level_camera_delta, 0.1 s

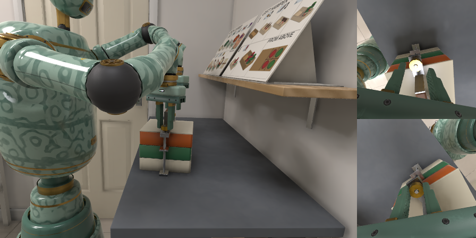R -34 168 654, 1 100 0, -89 1 45, 25. L -16 142 858, 0 100 -1, 86 0 -50, 41. Base. Camera 335, 1 22 98, 100 -4 0

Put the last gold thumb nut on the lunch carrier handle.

R506502500500500500475 L501500500 B500500500
